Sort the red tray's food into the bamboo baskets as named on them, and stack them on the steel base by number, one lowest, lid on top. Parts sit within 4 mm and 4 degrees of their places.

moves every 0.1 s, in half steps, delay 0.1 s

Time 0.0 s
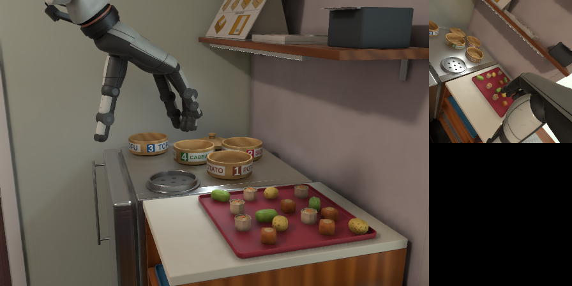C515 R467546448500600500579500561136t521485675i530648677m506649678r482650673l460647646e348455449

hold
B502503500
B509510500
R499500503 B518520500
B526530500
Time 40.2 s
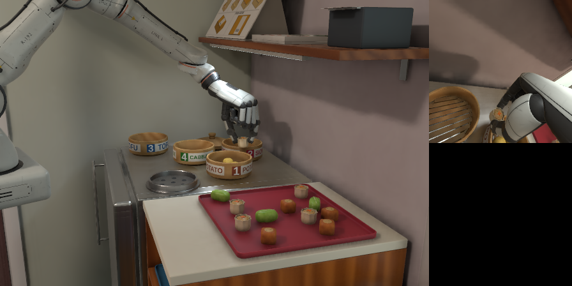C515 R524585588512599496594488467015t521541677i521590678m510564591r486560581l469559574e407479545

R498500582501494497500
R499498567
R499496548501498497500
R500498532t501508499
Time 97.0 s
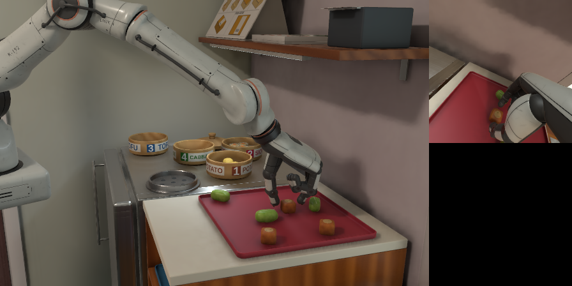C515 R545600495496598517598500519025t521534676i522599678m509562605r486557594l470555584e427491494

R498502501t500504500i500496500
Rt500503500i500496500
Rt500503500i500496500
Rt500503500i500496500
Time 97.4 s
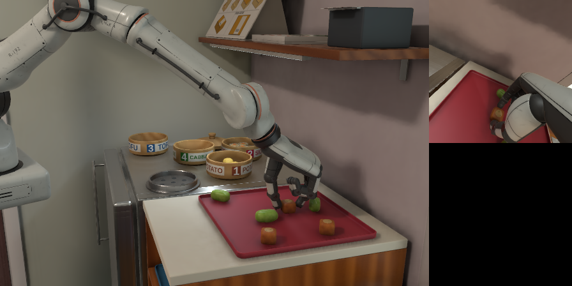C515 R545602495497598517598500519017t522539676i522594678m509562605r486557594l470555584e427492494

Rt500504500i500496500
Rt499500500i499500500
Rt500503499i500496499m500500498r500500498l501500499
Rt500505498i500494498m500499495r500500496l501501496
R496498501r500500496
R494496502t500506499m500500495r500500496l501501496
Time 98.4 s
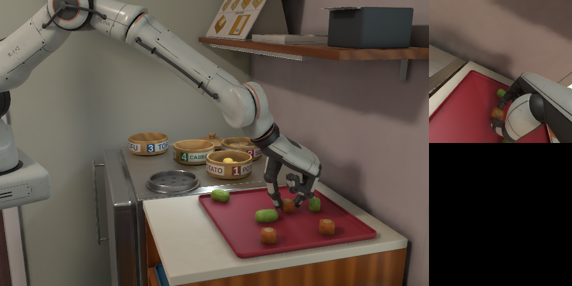C515 R545602495497599517598500519011t521543676i522590677m509561597r486557587l470557578e427491494

R498488501
R498470501m500501497r499501498l500501498
R496454501
R494444502m500502498r499502498
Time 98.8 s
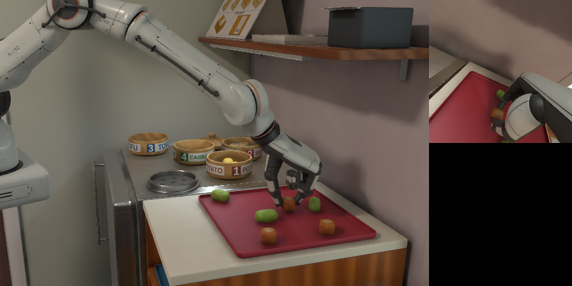C515 R545599495497599517598500519011t521543676i522589677m510562593r486558583l469558575e426490494

R486440514500498500500
R472440533500494500500
R455450554500488500500
R442470570501482502500
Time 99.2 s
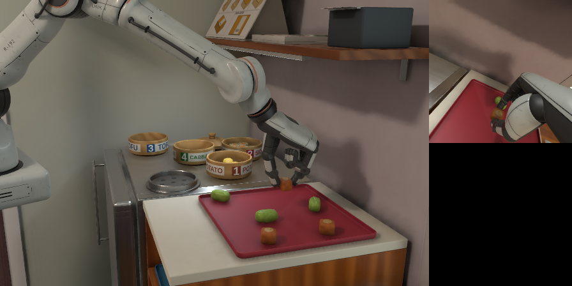C515 R542587498497599517598500521011t521544676i522589677m510564591r486559582l469559574e421483496

R433486580501476502500
R431494581501474502500
R430496584501472502500
R430498584501472502500
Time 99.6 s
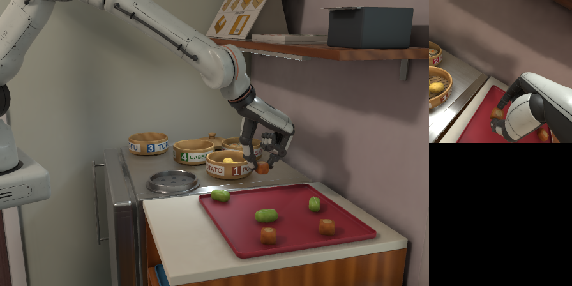C515 R528583515494599516593500536011t521544676i522589677m510564591r486559582l469559574e412474502

R430500584501472502500
R432500583501472502500
R430500585503472503500
R432498585503474503500
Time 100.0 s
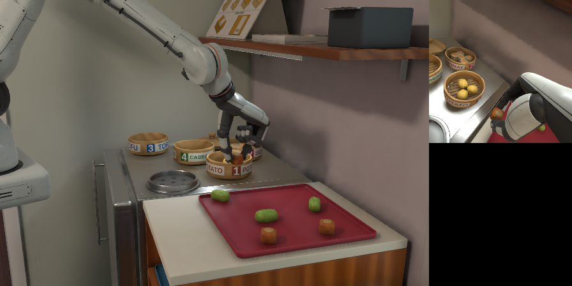C515 R513583533492599513584500555011t521544676i522589677m510564591r486559582l469559574e405469507

R432498583501474502500
R430498584501472502500
R430500584503472501500
R432498583503472501500
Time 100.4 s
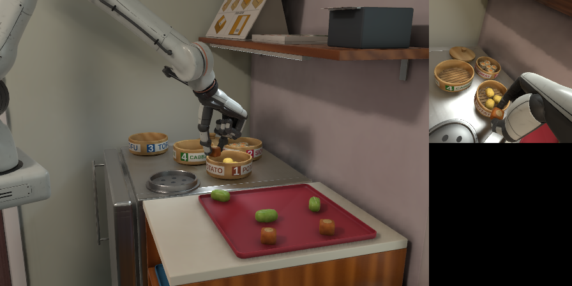C515 R498583551488599511571500570011t521544676i522589677m510564591r486559582l469559574e399465512

R432498583501474502500
R430498584501472502500t501505499
R430500585503472501500
R433498582503474503500
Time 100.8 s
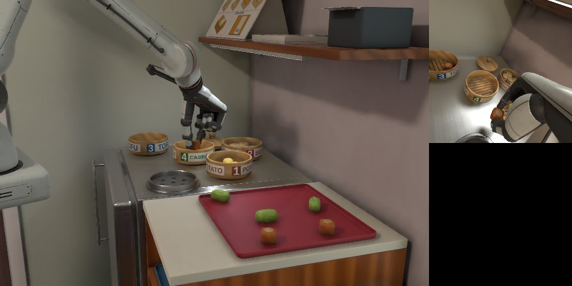C515 R483583569486599508555500583011t521544676i522589677m510564591r486559582l469559574e394463517

R433498582501474502500
R432500583501474502500
R430500584503472501500
R431498581503472501500
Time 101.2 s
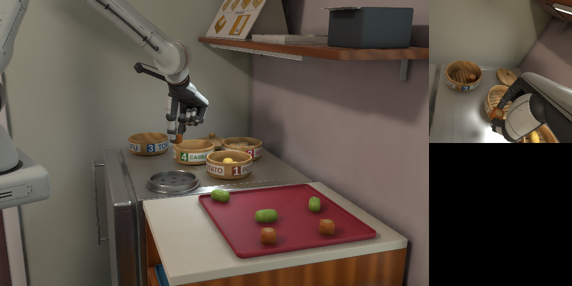C515 R469583588484599505537501593011t522544676i522589677m510564591r486559582l469559574e391462523

R433498580503474501500
R432498583503474501500
R432498583503474501500
R432500583501474502500
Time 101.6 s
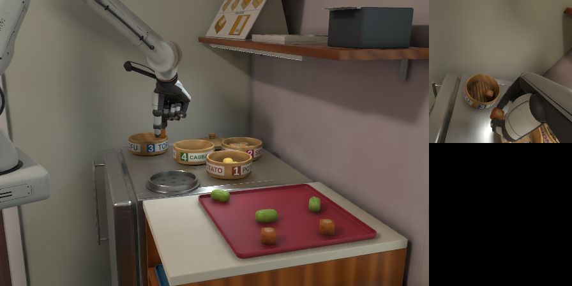C515 R453583606484599502517501599011t522544676i522589677m510564591r486559582l469559574e390463529

R436502579503478501500
R439506575503484501500
R449512561503490501500
R461520543
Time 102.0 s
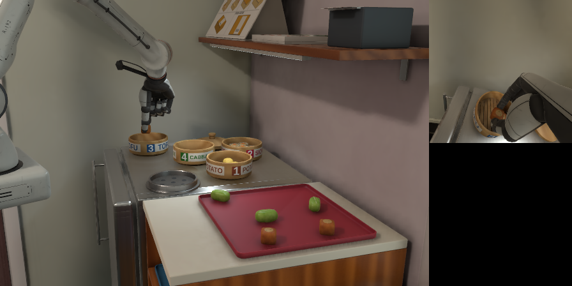C515 R439584623483599499500501600011t522544676i522589677m510564591r486559582l469559574e389465536

R479530523
R490542508
R500546500
R501544497
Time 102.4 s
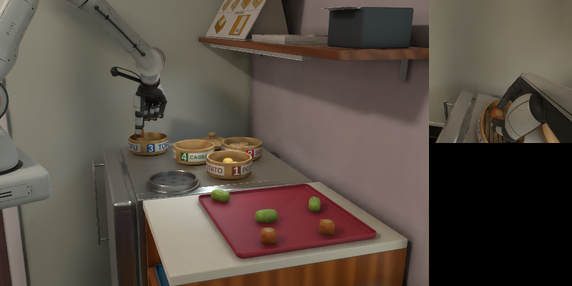C515 R434591630483599499498501600011t522544676i522589677m510564591r486559582l469559574e390467541

R501532497t501502500i500498500
R499520496t500499500i500499500
R499510496i500501500
R499504498t500498500i500502500
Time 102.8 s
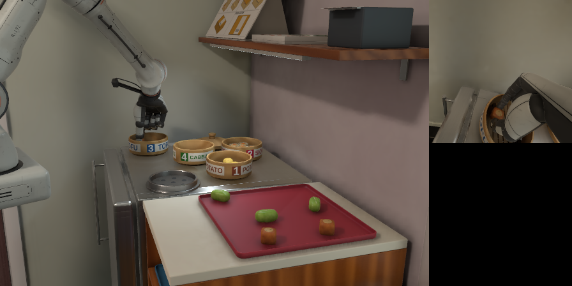C515 R434599630483598500499500600012t522544676i522590678m510564591r486559582l469559574e393470544

Rt500498500i500503500
Rt500497500i500503500
Rt500497500m500500502r500500501l500499501
Rm500501505r500498506l500499502
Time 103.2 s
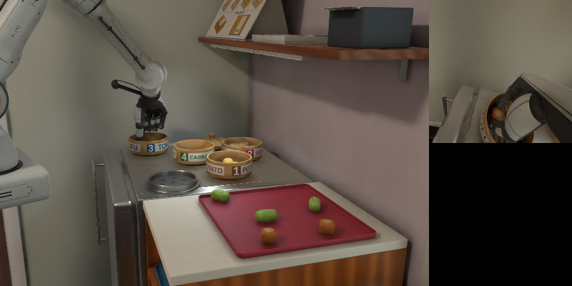C515 R434600630483598500499500600016t522541676i522593678m510564591r486559582l469559574e393470544

Rt500498500i500501500m499498509r500499506l501496505
R500498496i499501500m499500506r500499504l501497505
R502498495i499501500r500500503l501498505
Rm500500503r500500503
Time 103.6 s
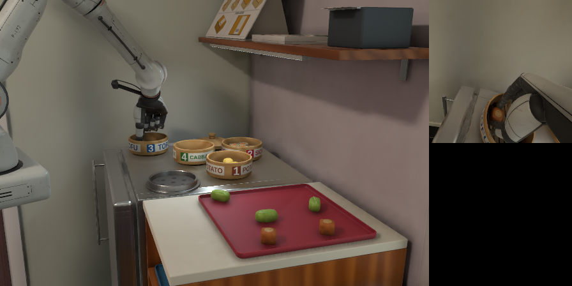C515 R434600630483598500499500600019t521538676i522595678m509562599r486558587l469555579e393470544

Rm500500503r500500503l501500503
Rm500500503r500500503
R497496499m500500503r500500503l501500502
R499480498m500500503l500501502
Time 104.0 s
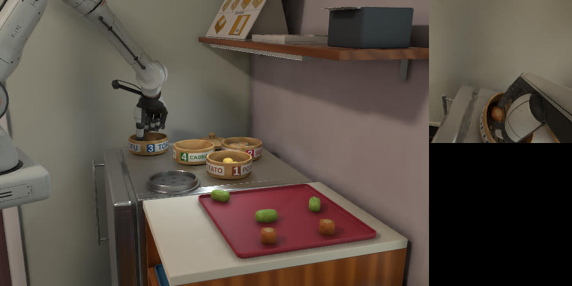C515 R434600630483598500499500600020t521538676i521596678m509563601r486558591l470555583e394470544

R500462496t500496500i500503500r500499502
R503452490m500500502
R508452482
R522464457501504502500
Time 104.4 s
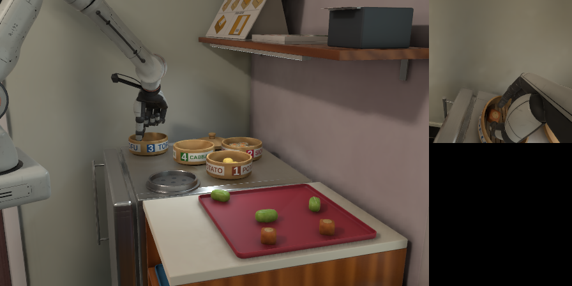C515 R434593629483599500499500600024t521535676i522598678m509562604r486557594l470556585e391467541

R536478432501508502500
R545490413501514502500
R550496403501522502500
R549500401501528502500
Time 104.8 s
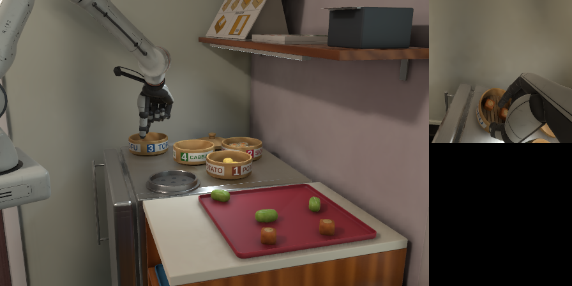C515 R441588616482598502505499600025t521534676i522599678m509562605r486557594l470556585e389464533

R549500401499530503500
R550502403499530503500
R550502403501530502500
R550502403500530500500
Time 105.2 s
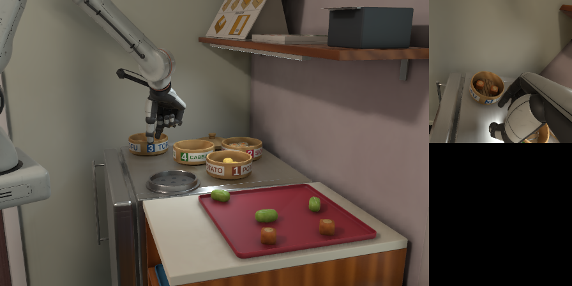C515 R453588596481598508527498596025t521534676i522599678m509562605r486557594l470556585e388461524

R550502403498530501500
R549502401499530503500
R548502404501528502500
R550502403500530500500
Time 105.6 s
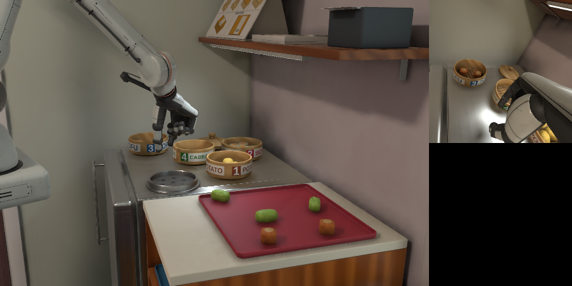C515 R464588575482597513548497587025t521534676i522599678m509562605r486557594l470556585e388460517

R550504403498530501500
R548504404498530501500
R550502403498530501500
R550502403501530502500
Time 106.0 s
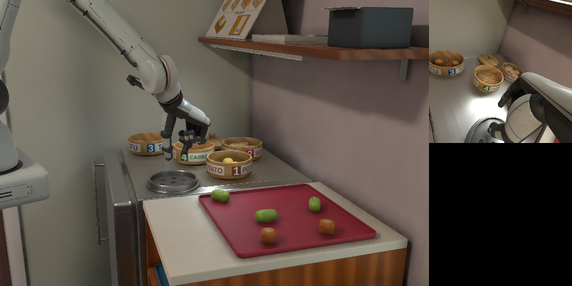C515 R475589554485597519567496574025t521534676i522599678m509562605r486557594l470556585e390461511

R549502406501530502500
R550502403500532500500
R551502405498530501500
R549502406498530501500
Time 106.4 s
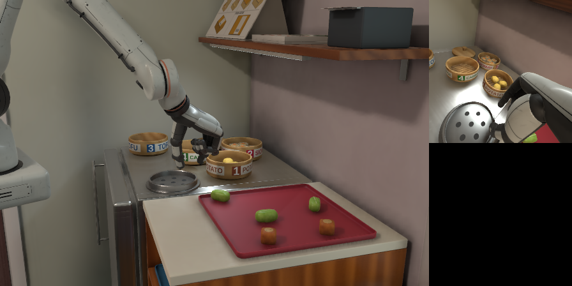C515 R486589533488596524582496557025t521534676i522599678m509562605r486557594l470556585e393462505

R548502404500532500500
R548502404501532502500
R551502405500530500500
R550502407500530500500
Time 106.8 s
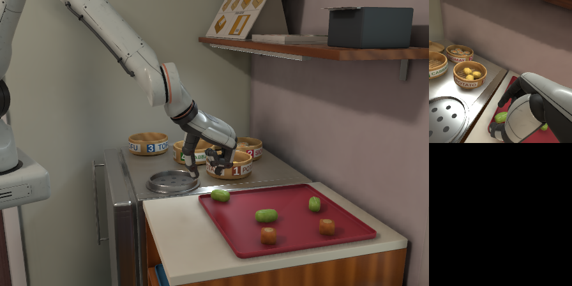C515 R497590513492596527593498536025t521534676i522599678m509562605r486557594l470556585e397465499

R549500406498530501500
R549500406498532501500
R548502408500532500500
R548502408500530500500
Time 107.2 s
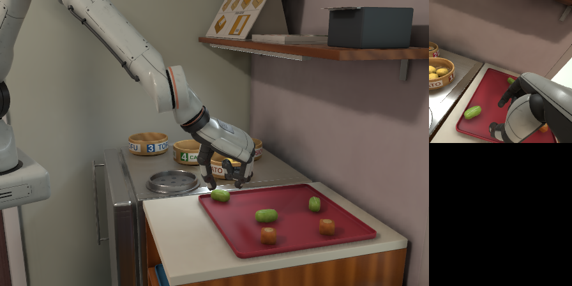C515 R508590492497595530599499514025t521534676i522599678m509562605r486557594l470556585e402469493

R549500406500530500500
R548500408500528500500
R547502411498526501500
R542504421497518499500
